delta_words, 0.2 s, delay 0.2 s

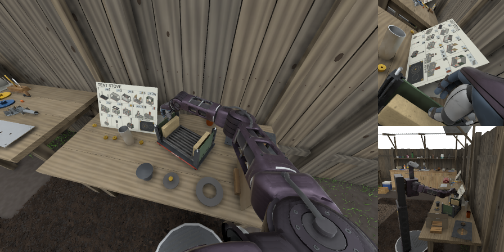R -128 482 539, -10 99 10, -74 -14 66, 23, tips 13 20 105, 20 56 105, 5 56 105, -8 34 56, -18 33 50. Base. Head -22 46. Camera 1374, 0 72 69, 100 0 0

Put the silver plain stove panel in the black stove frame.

R right 62 up 39 near 49 ccw 4 close 1t500502500i500501500m500501500r500500500l500500500 B500500500
